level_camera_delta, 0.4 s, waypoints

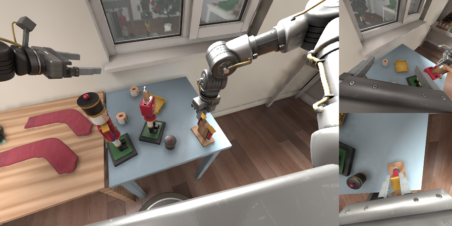R 151 492 379, -1 100 1, 89 0 45, 21. L -289 247 418, 49 48 73, 80 8 -59, 110. Base. Camera 609, 0 78 63, 100 0 0

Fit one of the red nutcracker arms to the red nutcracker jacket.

R399391494501539500479 L500500500 B500500500
